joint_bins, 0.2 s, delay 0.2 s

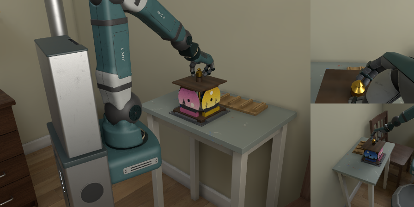R joints -20 -8 135 7 45, 473 189 182, 11 50 -86, 97 -25 -1, 33, tips 15 23 124, 24 71 126, 6 70 125. Torso joints 475. Base. Camera -214 -798 565, 40 83 -39, 89 -46 -6

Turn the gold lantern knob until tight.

127 129 124 134 117 94 128 128 128 128 128 128 128 128 128 128 128 128 128
